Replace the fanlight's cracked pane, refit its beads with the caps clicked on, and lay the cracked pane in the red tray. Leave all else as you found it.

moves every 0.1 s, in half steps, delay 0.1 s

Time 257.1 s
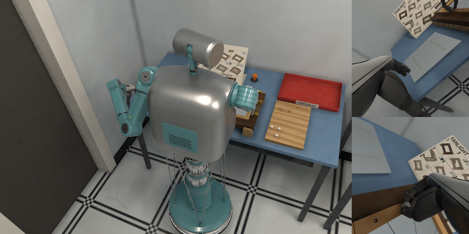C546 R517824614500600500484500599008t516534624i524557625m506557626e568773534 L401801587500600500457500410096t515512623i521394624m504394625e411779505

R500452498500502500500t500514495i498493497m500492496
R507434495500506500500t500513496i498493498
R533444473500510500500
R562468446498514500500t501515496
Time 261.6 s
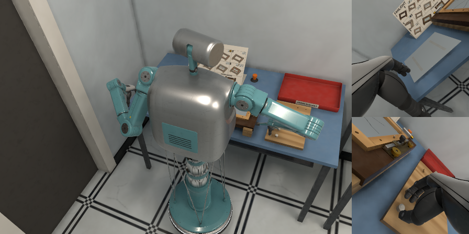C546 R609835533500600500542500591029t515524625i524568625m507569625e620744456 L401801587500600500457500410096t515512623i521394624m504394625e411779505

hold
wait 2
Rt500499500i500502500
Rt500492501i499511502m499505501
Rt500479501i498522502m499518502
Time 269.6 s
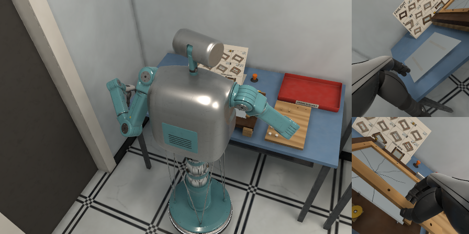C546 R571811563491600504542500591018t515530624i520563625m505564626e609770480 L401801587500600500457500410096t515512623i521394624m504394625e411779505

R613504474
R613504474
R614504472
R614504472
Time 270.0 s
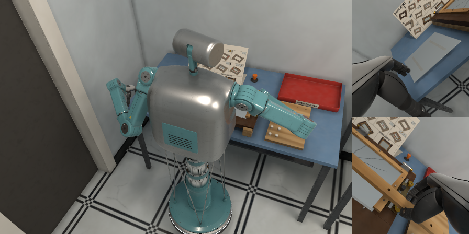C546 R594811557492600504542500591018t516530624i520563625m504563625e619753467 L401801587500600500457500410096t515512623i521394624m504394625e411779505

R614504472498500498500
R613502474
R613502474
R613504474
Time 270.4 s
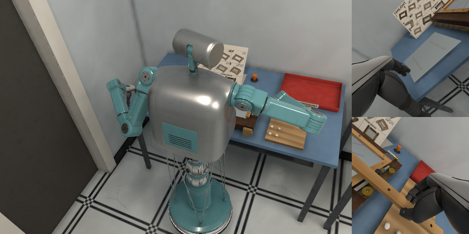C546 R618812552493600503542500591018t516530624i520563625m504563625e623738461 L401801587500600500457500410096t515512623i521394624m504394625e411779505

R611504474
R611504474
R611506474500502498500
R601526474
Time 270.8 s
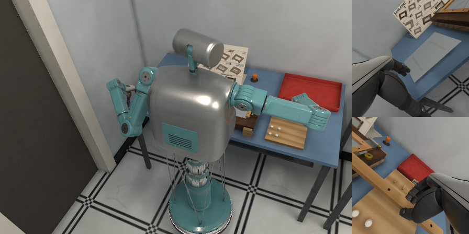C546 R641813546493600503542500591018t516530624i520563625m504563625e624731459 L401801587500600500457500410096t515512623i521394624m504394625e411779505

R585550479
R552580487
R519598496e488570535
R500594498e486562533
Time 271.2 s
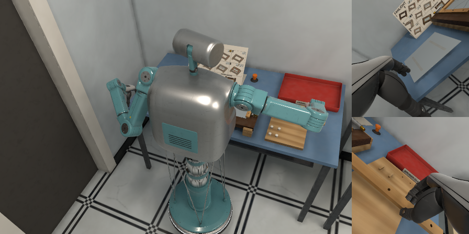C546 R659822542493600504543500590018t516530624i520563625m504563625e624739463 L401801587500600500457500410096t515512623i521394624m504394625e411779505

R498574500498500498500
R498552500496500496500
R498534502497498494500t501518495i500489497m500494498
R498516502t500506498i500496499m500498499
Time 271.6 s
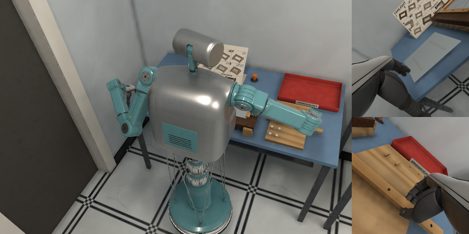C546 R659839542494600502543500590018t516530624i520563625m504563625e621750469 L401801587500600500457500410096t515512623i521394624m504394625e411779505

R498506500t500499500i500501500m500501500
Rt500499500i500501500m500501500
Rt500499500i500502500m500502500
Rt500498500i500502500m500502500
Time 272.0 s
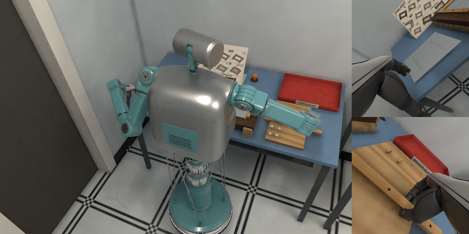C546 R659841542496600502542500591022t516528625i520566625m504565625e620751469 L401801587500600500457500410096t515512623i521394624m504394625e411779505

Rt500494500i500506500m500506500
Rt500493500i500507500m500507500
Ri500505500
Rt499498500
hold
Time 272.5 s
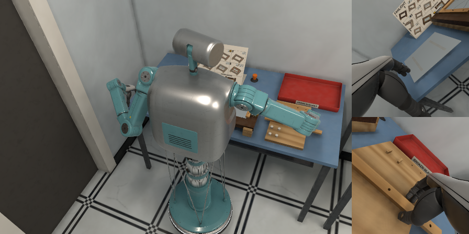C546 R659841542496600502542500591035t516521625i520572625m504572625e620751469 L401801587500600500457500410096t515512623i521394624m504394625e411779505

Ri501500500
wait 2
R500486500
R500470500500500498500
R500450500500494498500
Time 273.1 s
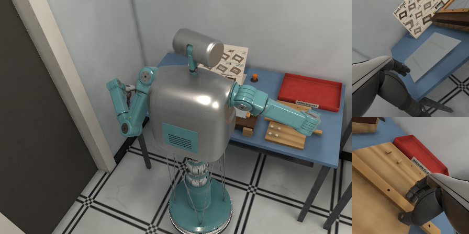C546 R659839542496600502542500591036t515521625i521572625m504573625e621751469 L401801587500600500457500410096t515512623i521394624m504394625e411779505

R496438502500488500500
R483440504500478500500
R467450509500468500500
R446466514500464500500
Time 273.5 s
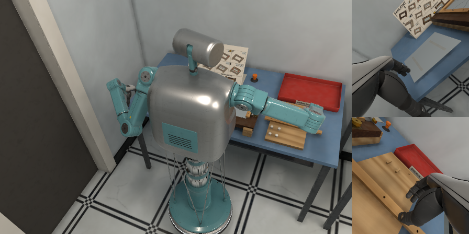C546 R656827542497600501531500595036t515521625i521572625m504573625e623743465 L401801587500600500457500410096t515512623i521394624m504394625e411779505

R428478517500462500500
R419486520500462500500
R419486520500462500500
R421486522502462500500
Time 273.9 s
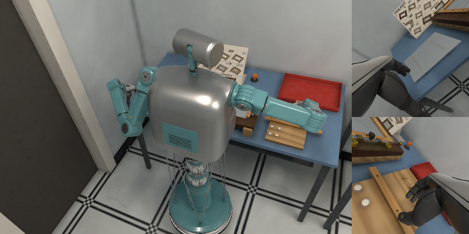C546 R642823546498600500505500600036t515521625i521572625m504573625e624739463 L401801587500600500457500410096t515512623i521394624m504394625e411779505

R421484520502462500500
R419484520500464500500
R419486520500464500500
R419486520500462500500
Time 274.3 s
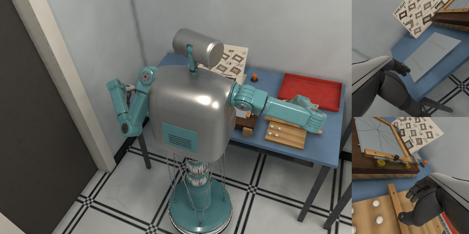C546 R625819550498600500478499598036t515521625i521572625m504573625e624740463 L401801587500600500457500410096t515512623i521394624m504394625e411779505

R421486520500462500500
R421486520500462500500
R419486520500462500500
R419484522500464500500
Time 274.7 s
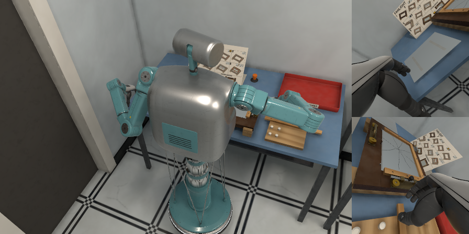C546 R609817554499600500452499588036t515521625i521572625m504573625e623743467 L401801587500600500457500410096t515512623i521394624m504394625e411779505

R421486520500464500500e498522534
R421486520500462500500e498522540
R421486520500462500500
R428486519500462500500
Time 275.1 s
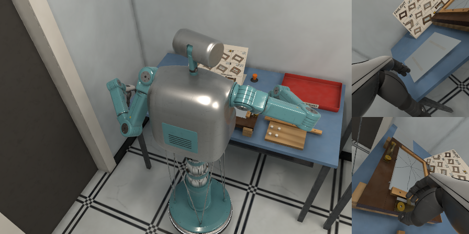C546 R592814558500600500430499572036t515521625i521572625m504573625e623748474 L401801587500600500457500410096t515512623i521394624m504394625e411779505

R438496514500464500500
R455522511500464500500
R469550507500466500500
R483564504500474500500
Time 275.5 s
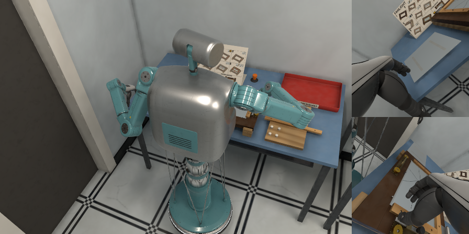C546 R581816561500600500414500551036t515521625i521572625m504573625e620754483 L401801587500600500457500410096t515512623i521394624m504394625e411779505

R494562501500486500500
R498550500500494500500
R500534500
R500518500
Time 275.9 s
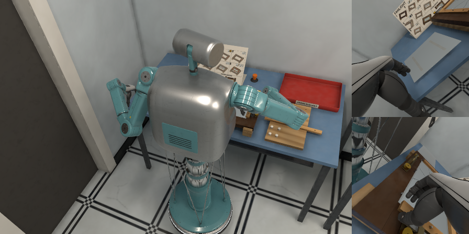C546 R579827561500600500409500542036t515521625i521572625m504573625e617760487 L401801587500600500457500410096t515512623i521394624m504394625e411779505

hold
hold
Rt500506500i500495500m500495500
hold
Rt500506500i500495500m500495500
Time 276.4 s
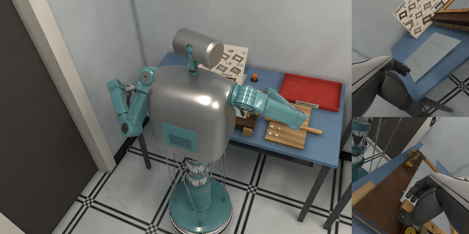C546 R579828561500600500409500542035t515521625i521571625m504572625e616761487 L401801587500600500457500410096t515512623i521394624m504394625e411779505

Rt500506500i500495500m500495500
Rt500506500i500495500m500495500
Rt500506500i500495500m500495500
Rt500502499m500497500
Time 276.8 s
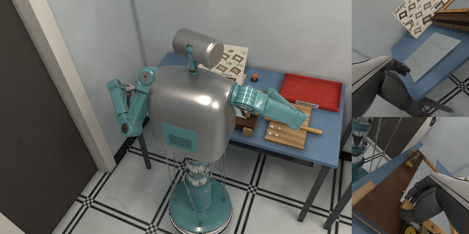C546 R579828561500600500409500542022t515527625i521565626m504565625e616761487 L401801587500600500457500410096t515512623i521394624m504394625e411779505

Rt501511497i499494498m500497499
Rt502520493i499489496m500495497
Rt503527490i499485494m500492496
hold
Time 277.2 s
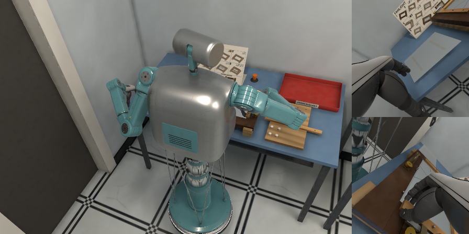C546 R579828561500600500409500542019t515529625i521563625m504564625e616761487 L401801587500600500457500410096t515512623i521394624m504394625e411779505

R500500500i499484494
Rt502524491
hold
hold
R500498500502500498500
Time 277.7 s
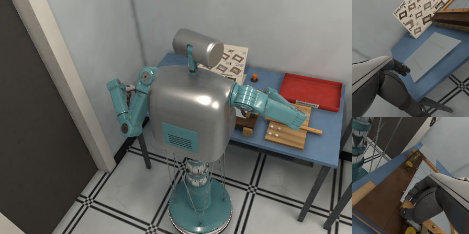C546 R579829561500600500409500542018t515530624i521563625m504564625e616761487 L401801587500600500457500410096t515512623i521394624m504394625e411779505

R500498500504500498500
R500498500504500498500
R502498500504500498500
R500496500504500498500
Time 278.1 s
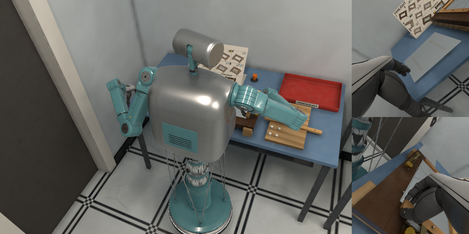C546 R579828561501600502409500542018t515530624i521563625m504564625e616761486 L401801587500600500457500410096t515512623i521394624m504394625e411779505

R500496498504500498500
R500498500504500498500
R500496500504500498500
R500486500504500498500
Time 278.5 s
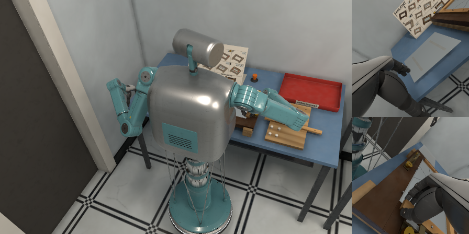C546 R579828561502600505409500542018t515530624i521563625m504564625e617760485 L401801587500600500457500410096t515512623i521394624m504394625e411779505

R500474500
R500450500
R502432498500502500500
R513432489500508500500
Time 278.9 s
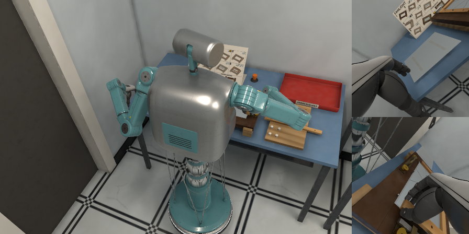C546 R579820561503600507409500542018t515530624i521563625m504564625e618758484 L401801587500600500457500410096t515512623i521394624m504394625e411779505

R524446480500516500500
R531468477500526500500
R531488477500534502500
R533498473500538502500
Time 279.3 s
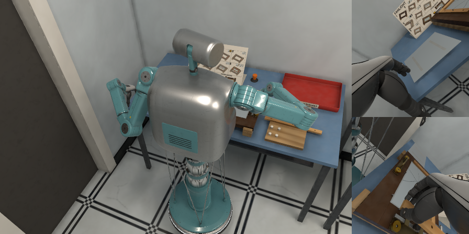C546 R584810557504600506416500555018t515530624i521563625m504564625e622751477 L401801587500600500457500410096t515512623i521394624m504394625e411779505

R537502470500540502500
R539504470500540500500
R540504468500538500500
R540504468500538500500
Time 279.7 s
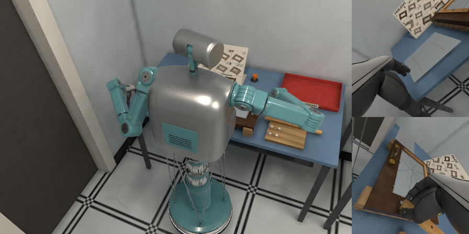C546 R592811551505600505435499576018t515530624i521563625m504564625e623743467 L401801587500600500457500410096t515512623i521394624m504394625e411779505

R542502468500540500500
R541504470500540500500
R539504470500538500500
R540504468500538500500
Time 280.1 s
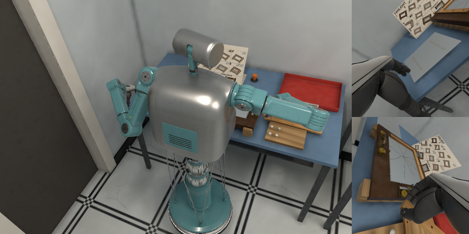C546 R601812545506600503459499591018t515530624i521563625m504564625e624734460 L401801587500600500457500410096t515512623i521394624m504394625e411779505

R540502468500540502500
R542502468500540502500
R541504470500540500500t501524492m501491496
R541504470498540500500
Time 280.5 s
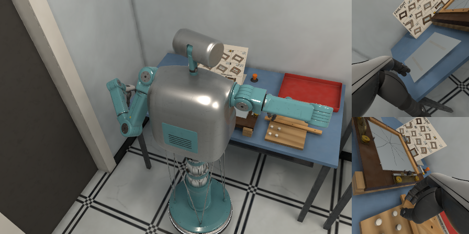C546 R609812538506600502486499599018t515530624i521563625m504564625e624725456 L401801587500600500457500410096t515512623i521394624m504394625e411779505

R539502470500540500500
R542502468500540500500
R540504468500540500500
R537506472500540500500
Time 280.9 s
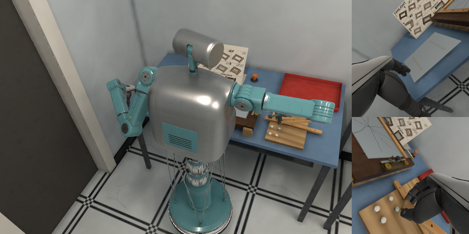C546 R617813531506600500514499599018t514530624i521563625m504564625e624718454 L401801587500600500457500410096t515512623i521394624m504394625e411779505

R535510476500538500500
R533526477500532500500
R529546477500524500500
R518576486500514500500
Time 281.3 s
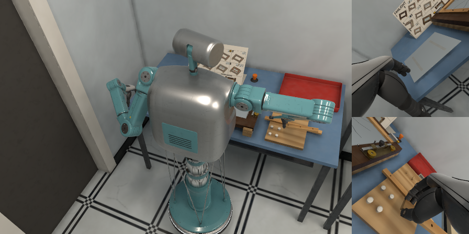C546 R625817526505600499538499592018t513530624i521563625m504564625e623717454 L401801587500600500457500410096t515512623i521394624m504394625e411779505

R507598495t504524491
R500592500
R500572500500500500500
R500548500500500502500
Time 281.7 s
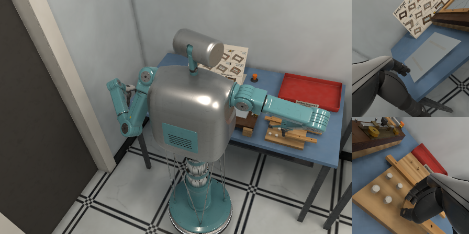C546 R626835525505600498542500591018t514530624i521563625m504564625e623731455 L401801587500600500457500410096t515512623i521394624m504394625e411779505

R500532498502500504500t502519494i500488496m500493497
R500516498t501506499i500496499m500498499
R500506500t500499500i500501500m500501500
Rt500499500m500501500
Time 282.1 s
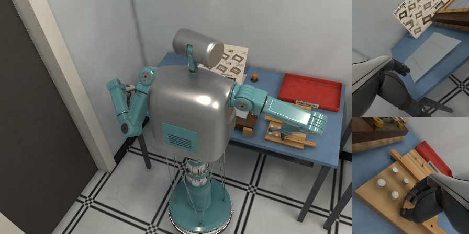C546 R626841525502600499542500591020t514529625i521563625m504564625e622738456 L401801587500600500457500410096t515512623i521394624m504394625e411779505

Rt500499500i500502500m500502500
Rt500498500i500502500m500502500
Rt500494500i500506500m500505500
Rt501493500i500508500m500506500
Rt501495500i500506500m500505500
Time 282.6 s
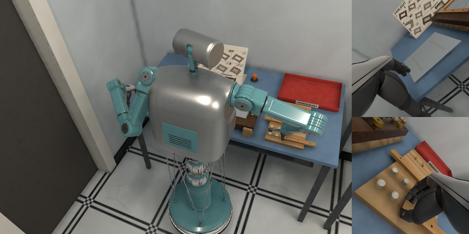C546 R626841525503600499542500591026t514525625i521567625m504567625e622738456 L401801587500600500457500410096t515512623i521394624m504394625e411779505

Rm500503500
hold
hold
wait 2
R500486500
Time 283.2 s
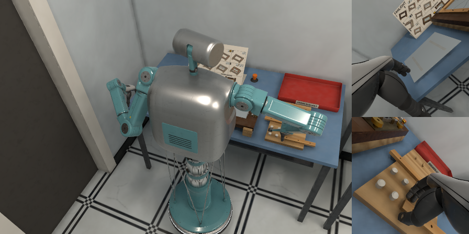C546 R626841525503600499542500591037t515521625i521573625m504573625e622738456 L401801587500600500457500410096t515512623i521394624m504394625e411779505

R500468500
R500444500500494500500
R494430503500488502500
R474432521500480502500
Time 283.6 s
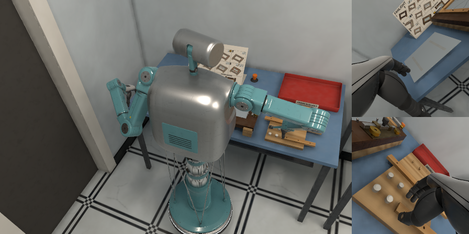C546 R626832525503600499540500592037t515521625i521573625m504573625e623732455 L401801587500600500457500410096t515512623i521394624m504394625e411779505

R449444541500472500500
R430458557500468500500
R421466566500468502500
R416470570500468502500
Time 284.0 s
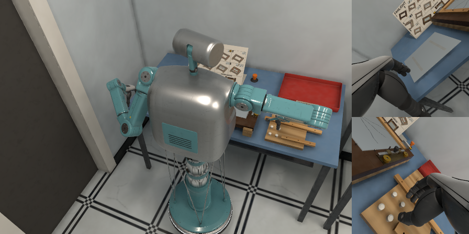C546 R615822534503600500521500598037t515521625i521573625m504573625e624727455 L401801587500600500457500410096t515512623i521394624m504394625e411779505

R414470567500468500500
R414472567500470500500e502552542
R416476570500470500500e500554554
R416480570500470502500e497556562
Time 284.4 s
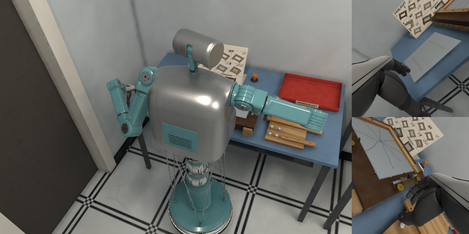C546 R597816548502600500499500600037t515521625i521573625m504573625e624737462 L401801587500600500457500410096t515512623i521394624m504394625e411779505

R417486566500468502500e493556568
R417492566500468500500
R414494569500468500500
R412496571500468502500
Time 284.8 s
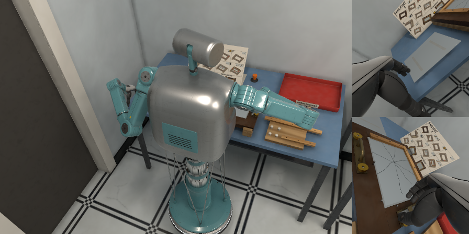C546 R580813562502600500476501597037t515521625i521573625m504573625e623749476 L401801587500600500457500410096t515512623i521394624m504394625e411779505

R414496571500468502500
R414496571500468500500
R412496571502468500500
R412498571502468500500
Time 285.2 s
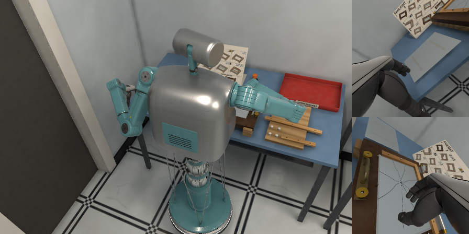C546 R562812577502600500455501589037t515521625i521573625m504573625e617758496 L401801587500600500457500410096t515512623i521394624m504394625e411779505

R414498571500468502500e453508600
R414498569500468502500e447500599
R414496569500468500500
R412496569502468500500
